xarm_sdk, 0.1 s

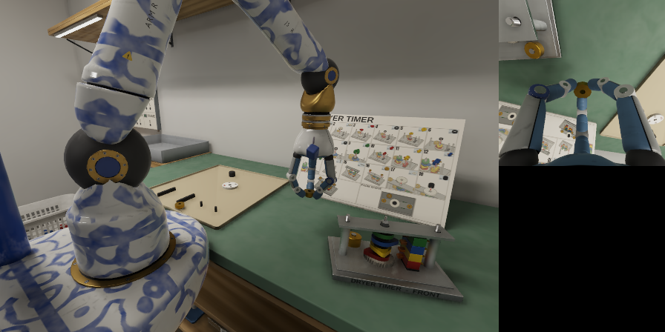R 394 -199 110, 1 1 -100, 20 98 1, 22, tips 0 -18 147, 16 10 146, -18 11 147. Base. Camera -96 -367 320, 79 55 -29, 57 -82 0
arm.set_servo_cartesian([394.4, -199.0, 109.9, 179.6, 0.4, 168.2])
arm.set_gripper_position(134)
arm.move_thumb(0.0, -17.9, 146.7)
arm.move_index(16.1, 9.9, 146.0)
arm.move_middle(-17.8, 10.6, 146.6)
base.move(0.0, 0.0, 0.0)

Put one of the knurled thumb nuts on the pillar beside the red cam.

arm.set_servo_cartesian([368.0, -242.2, 122.7, 180.3, 0.4, 178.2])
arm.set_gripper_position(45)
arm.move_thumb(0.0, -12.9, 144.6)
arm.move_index(10.3, 6.9, 143.4)
arm.move_middle(-10.9, 5.8, 143.6)
